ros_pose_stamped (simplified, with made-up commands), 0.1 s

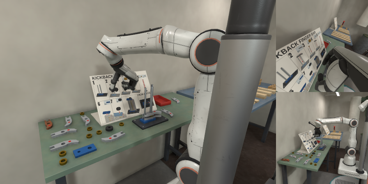R 582 8 195, 32 9 -94, 11 -99 -5, 23, tips 24 36 154, 24 97 156, 9 62 105, -14 57 94, -30 55 85. Base. Camera -156 380 451, 79 -53 -30, -55 -84 2
pose: {position: {x: 0.5823, y: 0.0080, z: 0.1951}, orientation: {x: -0.984, y: -0.051, z: -0.166, w: 0.036}}
gripper: {position: 0.0228}
thumb: {thumb_x: 0.0238, thumb_y: 0.0356, thumb_z: 0.1541}
index: {index_x: 0.0237, index_y: 0.0975, index_z: 0.1563}
middle: {middle_x: 0.0091, middle_y: 0.0618, middle_z: 0.1051}
ring: {ring_x: -0.0139, ring_y: 0.0574, ring_z: 0.0939}
little: {little_x: -0.0301, little_y: 0.0553, little_z: 0.0846}
base: {forward: 0.0000, left: 0.0000, turn_left: 0.000}

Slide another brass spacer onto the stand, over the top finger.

pose: {position: {x: 0.5654, y: 0.0289, z: 0.1374}, orientation: {x: -0.980, y: 0.117, z: -0.163, w: 0.014}}
gripper: {position: 0.0224}
index: {index_x: 0.0239, index_y: 0.0968, index_z: 0.1563}
middle: {middle_x: 0.0091, middle_y: 0.0618, middle_z: 0.1047}
ring: {ring_x: -0.0140, ring_y: 0.0575, ring_z: 0.0941}
little: {little_x: -0.0300, little_y: 0.0552, little_z: 0.0841}
base: {forward: -0.0002, left: 0.0000, turn_left: 0.000}
